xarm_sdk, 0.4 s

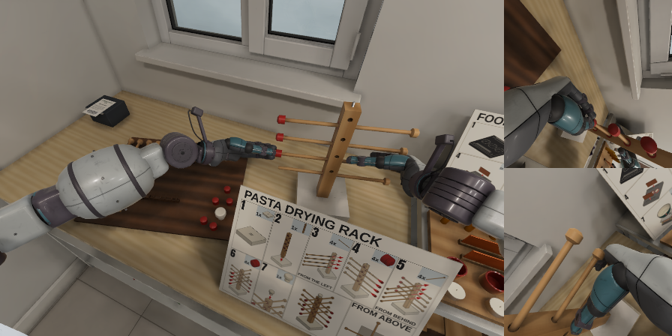R 736 -142 195, 42 82 -39, 69 -56 -45, 119, tips 21 -14 152, 30 130 153, 6 134 153. L 691 121 192, 13 -99 0, -70 -9 71, 0, tips 22 -50 153, 34 -64 154, 9 -61 152. Base. Head 17 48. Camera 190 23 686, 64 19 -74, 29 -96 0
right.set_servo_cartesian([736.0, -142.3, 195.5, -130.6, -53.4, 7.5])
right.set_gripper_position(850)
right.move_thumb(21.3, -13.7, 151.8)
right.move_index(29.7, 129.8, 153.4)
right.move_middle(5.8, 134.2, 153.2)
left.set_servo_cartesian([690.8, 120.9, 192.5, 90.3, -45.1, 7.3])
left.set_gripper_position(0)
left.move_thumb(21.9, -50.3, 153.0)
left.move_index(33.9, -64.3, 154.2)
left.move_middle(8.7, -60.8, 152.4)
base.move(0.0, 0.0, 0.0)
head.move(16.7, 47.8)

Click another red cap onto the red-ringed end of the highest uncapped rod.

right.set_servo_cartesian([733.7, -126.8, 196.3, -129.8, -53.5, 7.2])
right.set_gripper_position(796)
right.move_thumb(21.2, -13.7, 152.1)
right.move_index(29.5, 129.9, 153.5)
right.move_middle(5.6, 126.9, 155.5)
left.set_servo_cartesian([690.0, 106.1, 192.5, 90.0, -45.1, 7.2])
left.move_thumb(21.9, -55.1, 151.1)
left.move_index(32.9, -62.3, 154.1)
left.move_middle(8.8, -58.4, 152.8)
base.move(0.0, -0.1, 0.0)
